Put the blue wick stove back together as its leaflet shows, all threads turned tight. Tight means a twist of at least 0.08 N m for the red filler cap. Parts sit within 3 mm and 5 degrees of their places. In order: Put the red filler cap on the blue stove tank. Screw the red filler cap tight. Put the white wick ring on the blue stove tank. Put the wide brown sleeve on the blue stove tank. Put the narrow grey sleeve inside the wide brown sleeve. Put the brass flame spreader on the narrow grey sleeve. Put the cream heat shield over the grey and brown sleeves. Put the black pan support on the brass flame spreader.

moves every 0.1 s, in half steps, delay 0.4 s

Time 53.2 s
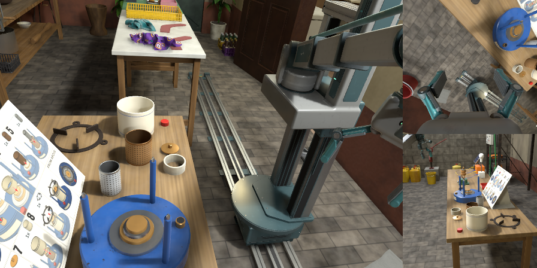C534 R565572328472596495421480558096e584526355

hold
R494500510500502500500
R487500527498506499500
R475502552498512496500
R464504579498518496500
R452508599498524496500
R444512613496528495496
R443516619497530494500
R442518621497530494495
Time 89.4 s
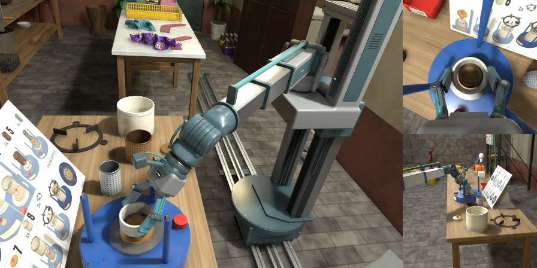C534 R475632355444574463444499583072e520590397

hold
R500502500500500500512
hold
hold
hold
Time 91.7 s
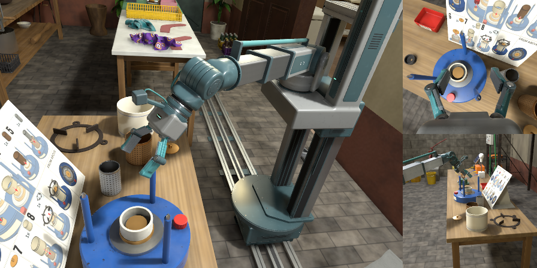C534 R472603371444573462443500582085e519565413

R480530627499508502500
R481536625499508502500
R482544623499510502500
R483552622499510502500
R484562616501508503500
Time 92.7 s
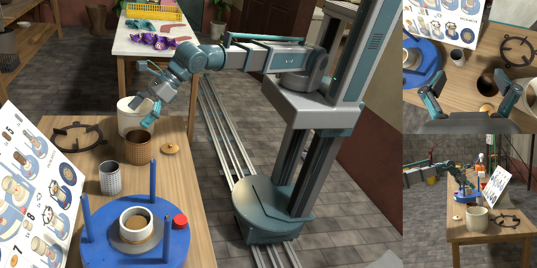C534 R462612428438571467453500588096e517575463

R500528504
R500512500
hold
hold
hold
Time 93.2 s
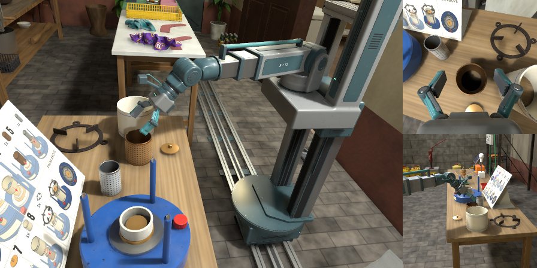C534 R460628441437571468456500590096e517588473

R500516500
R501534503
R501546503
R500548500
R500540500
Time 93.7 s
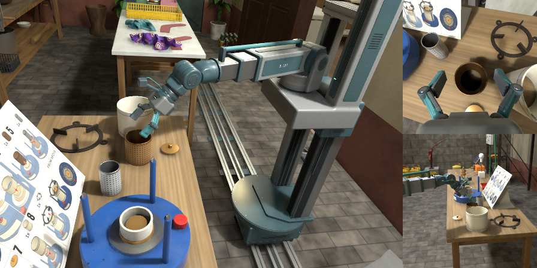C534 R460629441437571469456500590096e517589473

R500530500500500500479
R500516500
R500508500
R500504500
hold
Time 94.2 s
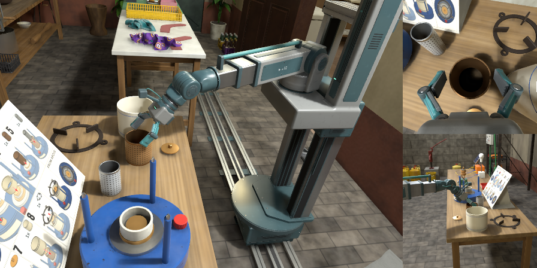C534 R460639441437571469456500590096e517597473

hold
hold
hold
R500486500
R499466497
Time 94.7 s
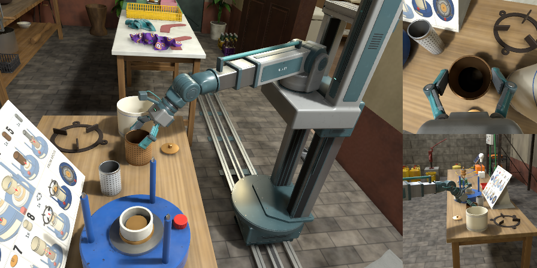C534 R460640441437571469456500590086e517598473

R496436491500502500500
R490416481
R483406458
R477406436
R474414413
R475424403499498502500
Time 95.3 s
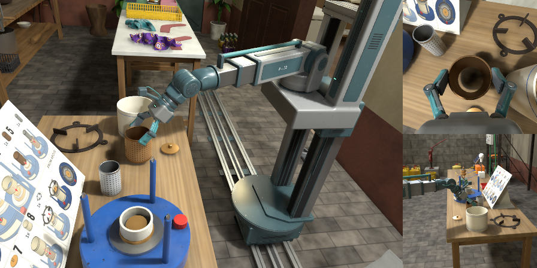C534 R460635441437571469456500590085e517594473

R478436393499496502500
R485444390500494500500
R493450383500494500500
R500458380500494500500
R508464378499494502500
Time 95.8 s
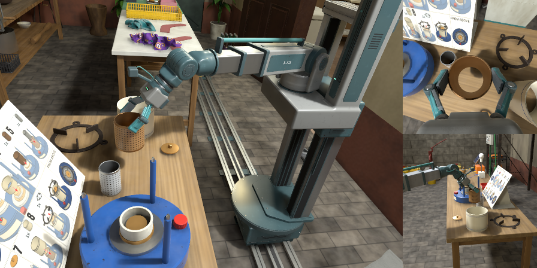C534 R455615426437571469456500590085e511577459

R514468379499492502500
R524474378500492500500
R530482379500492500500
R539490380498492499500
R549496383498492499500
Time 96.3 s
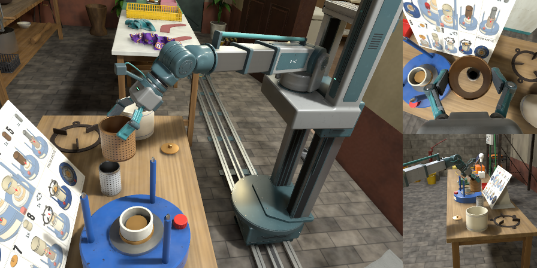C534 R454604400438571467453500588085e508567436

R558506388500492500500
R562518397500492500500
R554536418
R544548440
R526548467
